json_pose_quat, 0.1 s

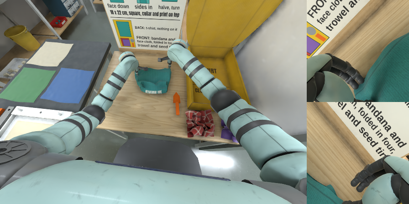R 655 -25 835, 2 0 -100, 100 8 2, 26, tips 13 20 105, 18 58 106, 4 59 105. L 608 178 797, 2 0 -100, -98 -17 -2, 30, tips 13 -18 105, 18 -60 105, 4 -60 105. Base. Head 7 55. Camera 137 9 1330, 44 7 -90, 11 -99 -2
{"right": {"position": [0.655, -0.025, 0.835], "rotation": [0.007, 0.678, 0.735, 0.006], "gripper": 0.026, "thumb": [0.013, 0.020, 0.105], "index": [0.018, 0.058, 0.106], "middle": [0.004, 0.059, 0.105]}, "left": {"position": [0.608, 0.178, 0.797], "rotation": [0.006, -0.766, 0.643, -0.006], "gripper": 0.030, "thumb": [0.013, -0.018, 0.105], "index": [0.018, -0.060, 0.105], "middle": [0.004, -0.060, 0.105]}, "base": [0.000, 0.000, 0.000], "head": [0.116, 0.968]}

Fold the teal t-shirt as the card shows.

{"right": {"index": [0.018, 0.059, 0.106]}, "left": {"position": [0.608, 0.178, 0.795], "thumb": [0.012, -0.017, 0.105], "middle": [0.004, -0.061, 0.106]}}
